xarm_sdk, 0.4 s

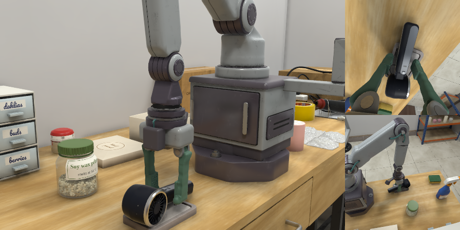R 297 31 40, 0 -1 -100, -12 99 -1, 44. Camera 749 442 304, -74 -64 -21, -66 75 0
arm.set_servo_cartesian([296.8, 31.5, 40.1, -179.7, 0.1, -173.3])
arm.set_gripper_position(375)

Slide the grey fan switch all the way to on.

arm.set_servo_cartesian([304.5, 34.1, 69.0, -179.7, 0.2, -173.4])
